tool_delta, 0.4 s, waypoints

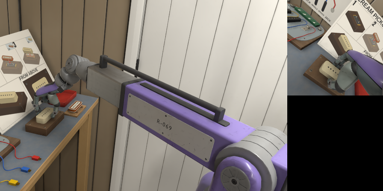R -290 521 887, 0 100 0, -98 0 19, 38, tips 15 20 121, 23 72 123, 6 73 123, -9 31 78, -18 32 70. Camera 570, 6 41 91, 99 -14 0

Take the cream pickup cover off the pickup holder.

R500500500500500500480t501511498i500492499m500493499r500499497l501500499
